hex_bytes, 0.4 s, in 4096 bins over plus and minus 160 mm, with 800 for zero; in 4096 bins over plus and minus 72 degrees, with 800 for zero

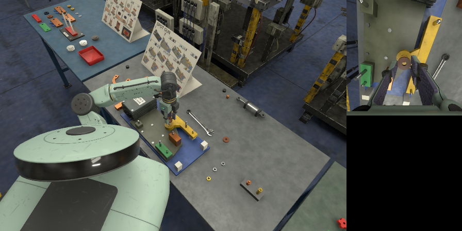R -18 895 688, 0 100 1, 59 -1 81, 32. Base. Camera 1005, 0 79 62, 100 0 0

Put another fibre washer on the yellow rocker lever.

8007F2828800800800D09800800800
